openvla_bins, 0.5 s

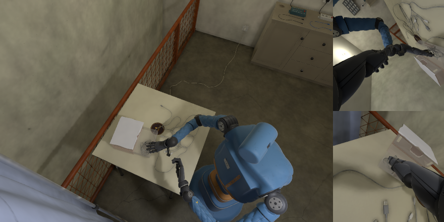R -55 323 1660, 3 59 81, -95 -22 20, 28, tips 58 103 74, 33 143 97, 6 153 101, -22 143 98. L 17 357 1369, -86 -45 24, -51 73 -46, 0, tips 67 -95 79, 27 -80 104, 6 -85 111, -16 -79 105. Camera 2377, 3 -52 -85

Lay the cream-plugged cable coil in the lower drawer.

124 121 121 127 136 121 74 128 128 128 128 128 128 128 128 128 128 128 128 128 128 128 128 128 128 0 128 128 128 128 128 128 128 128 128 128 128 128
